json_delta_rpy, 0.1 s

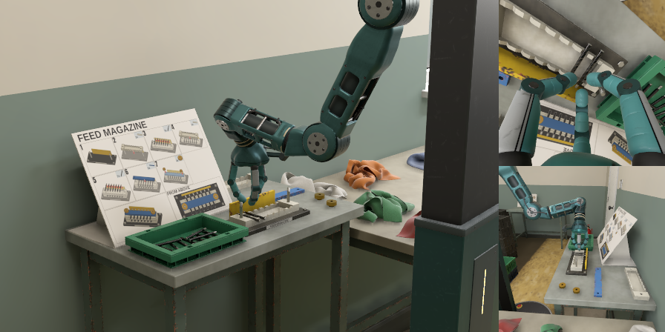R 474 -15 77, 1 0 -100, 6 100 0, 17, tips 0 -17 153, 14 8 153, -15 9 153. Base. Camera -785 1507 707, 61 -74 -27, -77 -64 0

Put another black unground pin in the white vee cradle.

{"arm": {"position": {"x": 2.9, "y": 17.5, "z": 6.2}, "rotation": {"roll": 0.0, "pitch": -0.1, "yaw": 5.1}}}
